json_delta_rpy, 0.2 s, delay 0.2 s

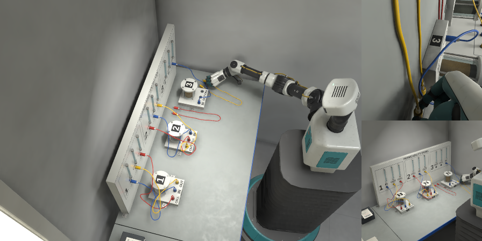R 569 -584 18, 72 -37 -58, 46 89 0, 1, tips 14 37 124, 16 60 127, 7 45 63, -10 41 57, -22 41 51. Base. Camera 545 812 1762, 7 -53 -85, -99 -12 -1

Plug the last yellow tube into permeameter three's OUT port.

{"arm": {"position": {"x": -7.5, "y": 6.8, "z": 19.3}, "rotation": {"roll": 3.7, "pitch": 3.9, "yaw": -2.4}, "grip": 0.00, "thumb": {"thumb_x": -0.1, "thumb_y": -4.1, "thumb_z": 2.0}, "index": {"index_x": -1.0, "index_y": 4.0, "index_z": 2.0}, "ring": {"ring_x": 0.2, "ring_y": 1.8, "ring_z": -0.9}}}
